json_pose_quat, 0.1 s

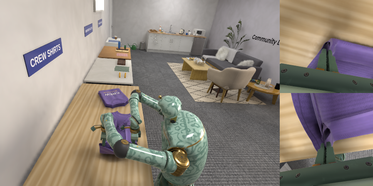R 381 8 911, -2 7 -100, 15 -99 -7, 3. L 590 37 911, 9 10 -99, 17 -98 -9, 4. Base. Camera 339 857 1781, 4 -89 -46, -99 -9 9
{"right": {"position": [0.381, 0.008, 0.911], "rotation": [0.034, -0.996, -0.077, 0.007], "gripper": 0.003}, "left": {"position": [0.590, 0.037, 0.911], "rotation": [0.047, -0.994, -0.082, -0.048], "gripper": 0.004}, "base": [0.000, 0.000, 0.000]}

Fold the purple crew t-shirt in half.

{"right": {"position": [0.384, -0.012, 0.934], "rotation": [0.040, -0.996, -0.077, 0.008], "gripper": 0.000}, "left": {"position": [0.592, 0.018, 0.934], "rotation": [0.056, -0.993, -0.077, -0.064], "gripper": 0.000}}
